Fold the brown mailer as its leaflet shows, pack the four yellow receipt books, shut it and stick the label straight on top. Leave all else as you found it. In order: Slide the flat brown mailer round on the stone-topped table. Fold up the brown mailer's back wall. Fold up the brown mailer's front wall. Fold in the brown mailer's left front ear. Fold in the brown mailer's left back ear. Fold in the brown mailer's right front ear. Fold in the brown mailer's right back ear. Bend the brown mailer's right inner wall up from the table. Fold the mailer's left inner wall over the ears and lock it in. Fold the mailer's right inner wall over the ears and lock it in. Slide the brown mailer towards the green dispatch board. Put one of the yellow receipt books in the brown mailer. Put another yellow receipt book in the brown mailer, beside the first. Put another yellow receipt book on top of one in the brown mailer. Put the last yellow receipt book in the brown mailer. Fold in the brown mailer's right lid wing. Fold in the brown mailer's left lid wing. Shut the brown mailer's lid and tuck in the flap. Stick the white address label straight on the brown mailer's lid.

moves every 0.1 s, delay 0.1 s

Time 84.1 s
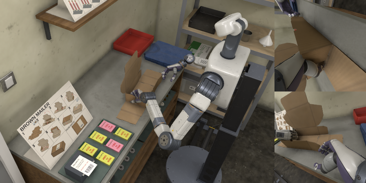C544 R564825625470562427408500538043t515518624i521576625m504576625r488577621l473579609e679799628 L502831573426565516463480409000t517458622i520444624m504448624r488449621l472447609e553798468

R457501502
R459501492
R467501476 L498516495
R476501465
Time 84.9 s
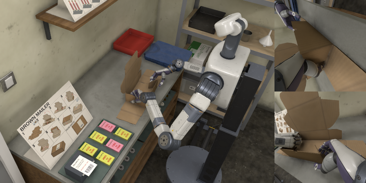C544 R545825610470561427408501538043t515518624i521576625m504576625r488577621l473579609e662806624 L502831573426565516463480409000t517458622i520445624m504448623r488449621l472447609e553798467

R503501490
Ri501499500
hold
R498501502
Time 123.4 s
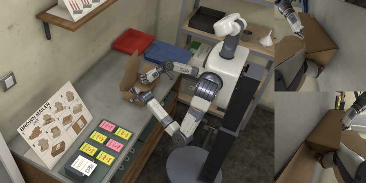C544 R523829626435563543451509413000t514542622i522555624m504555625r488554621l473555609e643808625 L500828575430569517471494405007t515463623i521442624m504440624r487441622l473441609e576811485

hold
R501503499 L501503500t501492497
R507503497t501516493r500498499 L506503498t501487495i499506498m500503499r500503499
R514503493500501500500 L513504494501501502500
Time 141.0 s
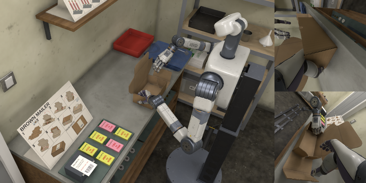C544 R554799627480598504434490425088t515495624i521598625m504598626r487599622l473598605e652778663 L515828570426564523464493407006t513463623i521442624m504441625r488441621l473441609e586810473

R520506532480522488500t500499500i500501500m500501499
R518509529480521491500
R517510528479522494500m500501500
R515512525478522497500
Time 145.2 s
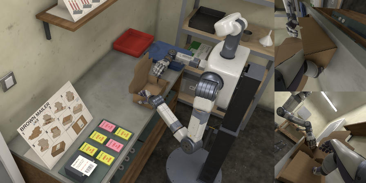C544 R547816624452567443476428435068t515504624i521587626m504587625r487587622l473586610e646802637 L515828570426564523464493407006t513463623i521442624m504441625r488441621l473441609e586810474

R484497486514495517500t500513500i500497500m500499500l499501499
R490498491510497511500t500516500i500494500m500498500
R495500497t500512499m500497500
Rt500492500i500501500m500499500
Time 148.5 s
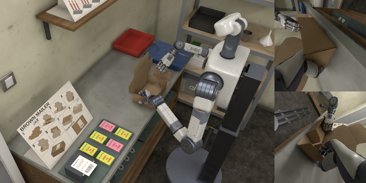C544 R558817640463592510457493410022t516532623i521567625m504570625r487567622l472569609e661788653 L515828570426564523464493407006t513463623i521442624m504441625r488441621l473441609e586810474

R499510500t499498502i500498501m500497501r500497500l500497500
R498507500t500501501m500495500
Ri500498501m500495500
Rt501506498i500497499m500498499
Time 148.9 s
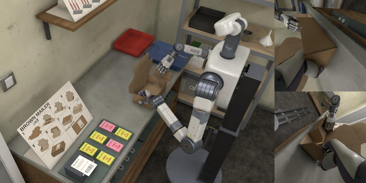C544 R557820640464593510457493410019t515531624i521565626m504565625r487564622l472566609e661789652 L515828570426564523464493407006t513463623i521442624m504441625r488441621l473441609e586810474

Rt501515496i500492498m500496499
Rt500503500i500495500m500496500r500494500l500495500
Rt499498502i500498501
Rt499496503i500498501m500496501r500494500l500495500
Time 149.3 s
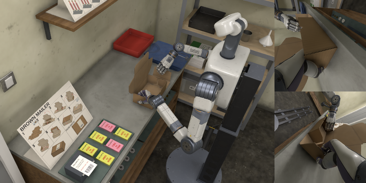C544 R557820640463593510457493410008t515537623i521559625m504561625r487560622l472562609e661789652 L515828570426564523464493407006t513463623i521442624m504441625r488441621l473441609e586810474

R499501500t500501501i500496500m500496500r500494500l500495500
Rt500504500i500495500m500495500r500494500l500495500
Rt500506500i500495500m500495500r500494500l500495500
Rt500505500i500495500m500495500l500495500
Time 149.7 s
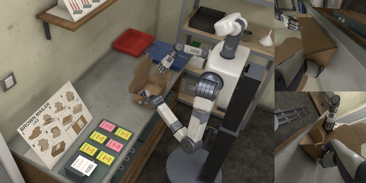C544 R557820640463593510457493410003t515538625i521555626m504556625r487554622l472557609e661789652 L515828570426564523464493407006t513463623i521442624m504441625r488441621l473441609e586810474

Rt500502500i500498500m500497500r500497500l500496500
Rt501512495i499493497m500498498r500497499l500496500
Rt502523490i499488495m500496497
Rt504530486i499485493m500494497r501495498
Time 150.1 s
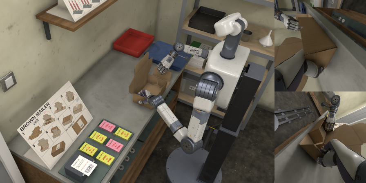C544 R557820640463593510457493410000t515539625i521553626m504553625r487551622l472552609e662789652 L515828570426564523464493407006t513463623i521442624m504441625r488441621l473441609e586810474

Rt503528486i499485493
R497495497503501498500t503528487i498484493m501494497l500499500
R494485490509504495500e486500503
R490478483514507493500e475501504
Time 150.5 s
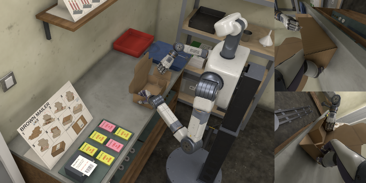C544 R557818638466593515456499410000t515540624i520553625m504552625r487551622l472550609e659789653 L515828570426564523464492407006t513463623i521442624m504441625r488441621l473441609e586810474

R488476479516508492500e466502502
R487477477515507493500r501494497l501498499
R486479475513506494500t504529486i500487494m500495498r501493497
R486483473511506494500
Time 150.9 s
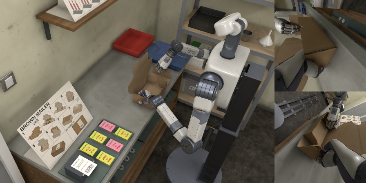C544 R553810632476591535449519416000t515539625i520551625m504552624r487552623l472551610e649789653 L515828570426564523464493407006t513463623i521442624m504441625r488441621l473441609e586810473

R485486472511506495500 Lm500501499l500501500
R484490470511506495500i498490495m500496498
R483495469511506495500i498491496
R484499470510506494500m500497498
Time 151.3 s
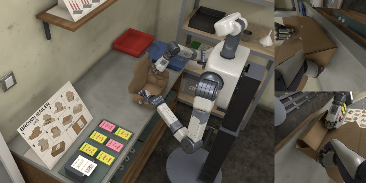C544 R548804622486586550446535424000t514537625i520549624m504552625r487552623l472551610e631790650 L515828570426563523464492407006t513463623i521442624m504441624r488441621l473442609e586810474

R485502474509505495500
R489503481506504496500t505532485i500493497
hold
R497502498500502500500m500498499r502492496
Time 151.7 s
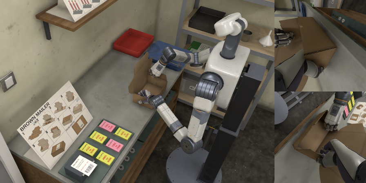C544 R544804613494580560445548431000t514536625i520548624m504551624r486552623l472552610e615790643 L515828570426564523465492407006t513463623i521442624m504441624r488441621l473442609e586810474

Rl500497499
Ri500494498
Rt506533485r502493497
hold
Rm501499500
Ri499495497
Rr501493496l499497499
hold
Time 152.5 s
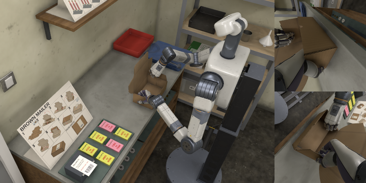C544 R544804613494580560445548432000t514536625i520548624m504552625r488552623l472552610e615790643 L515828570426563523464492407006t513463623i521442624m504441624r488441621l473442609e586810474

R499502501498501500500i500495498l499496499
R504500512490497504500r501494497
R510499524482494507500e546505519
R515500534479493509500
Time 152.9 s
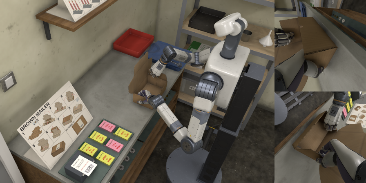C544 R545803615490583554446541427000t514537625i521549624m505552625r488552622l472552610e617790645 L515828570426564523464493407006t513463623i521442624m504441624r488441621l473442609e586810474

R516503535481493508500l500498499
R515507533485494507500t506532485i499493497m500498499l500498499
R512511529488496506500i499491496
R508509521492498504500m500496498
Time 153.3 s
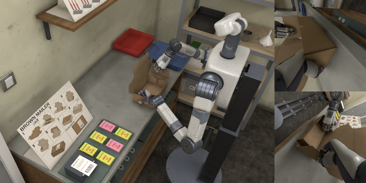C544 R551805628475592531450515415000t515539625i520552625m504553625r488552622l472551609e643790653 L515828570426564523464492407006t513463623i521442624m504441624r488441621l473442609e586810474

R503505511496499502500l500498499
R500502504
R499502502t503523490i500491497m500497499r500496498
Rt501508498i500497499m500499500r500499499l501500500
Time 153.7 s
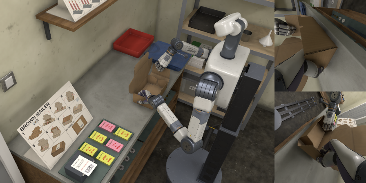C544 R553806630473592528451512413000t515540625i521552625m504553625r488552622l472550609e648789654 L515828570426564523465492407006t513463623i521442624m504441624r488441621l473442609e586810474

R499501502499500501500t500499500i500501500m500501500r500501500l500502500
R499499501t500497500i500503500m500503500r500504500l500502500
R499495501t500501500i499500500m500500499r501500500l499500500
R499485500499500500500t500500499i500501500m500501500r500501500l500502500
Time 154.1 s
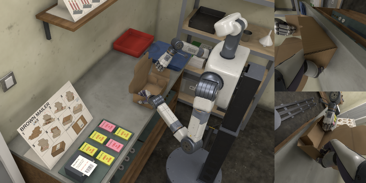C544 R553806631472592527451510413003t515537625i521554625m504555625r488554622l472552609e648789654 L515828571426564523465492407006t513463623i521442624m504441624r488441621l473442609e586810474

R498475501498500500500t500496499i500506499m500506500r500507500l500507500
R500472505496499501500t500482499i500516500m500516500r500517500l499519500
R503476512494497501500t500494500i500506500m500505500r500506500l500509500e500494507
R509488529488496501500t500489500i500512500m500512500r500512500l501514500e515494506
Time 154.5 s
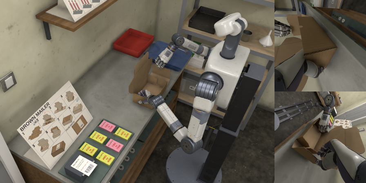C544 R553796632470593522452506412024t515526624i520565625m504565625r488566622l471566609e646786657 L515828570426564523465492407006t513463623i521442624m504441624r488441621l473442609e587810474

R514499545481494501500t500497500i501505500m500505500r500505500l501508500e525494505
R516507550476493502500t500493500i501508500m500508500r500508500l501510500e525496502
R513510543473492503500t500497500e513502497
R508514528471493504500t500495500i500505500m500505500r499505500l500505500
